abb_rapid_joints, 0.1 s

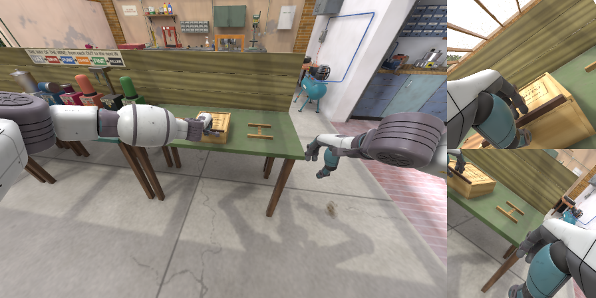R joints 114 73 -85 132 -128 67 -119, 646 -261 178, 10 1 -99, 99 10 10, 54, tips 21 21 153, 34 95 155, 9 96 154. L joints 122 42 -113 94 12 -51 99, 951 203 94, 51 5 -86, -86 -5 -51, 29, tips 21 -33 153, 34 -82 154, 9 -82 155. Torso joints 395. Base. Camera 234 12 556, 77 11 -63, 14 -99 0
T_ROB_R: MoveAbsJ [114.4,72.7,-84.6,132.3,-128.2,67.1,-118.6], vmax, fine, tool0;
T_ROB_R: g_MoveTo 54.1;
T_ROB_R: Set_thumb [21.4,20.9,153.2];
T_ROB_R: Set_index [34.2,95.3,154.9];
T_ROB_R: Set_middle [9.1,95.5,154.1];
T_ROB_L: MoveAbsJ [121.7,42.3,-112.6,94.3,11.6,-51.4,99.4], vmax, fine, tool0;
T_ROB_L: g_MoveTo 29.1;
T_ROB_L: Set_thumb [20.8,-32.8,153.4];
T_ROB_L: Set_index [33.8,-82.1,154.2];
T_ROB_L: Set_middle [9.0,-82.5,154.6];
Set_torso [394.9];
Set_base [0.0,0.0,0.0];

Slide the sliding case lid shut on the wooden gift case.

T_ROB_R: g_MoveTo 54.2;
T_ROB_R: Set_thumb [21.0,20.3,153.2];
T_ROB_R: Set_index [34.2,95.5,154.9];
T_ROB_R: Set_middle [9.1,95.6,154.1];
T_ROB_L: MoveAbsJ [122.2,42.6,-112.4,94.6,12.3,-51.6,98.7], vmax, fine, tool0;
T_ROB_L: g_MoveTo 28.6;
T_ROB_L: Set_thumb [21.0,-32.9,153.6];
T_ROB_L: Set_index [33.8,-82.2,154.2];
T_ROB_L: Set_middle [9.0,-82.8,154.6];
Set_base [0.1,0.1,0.0];
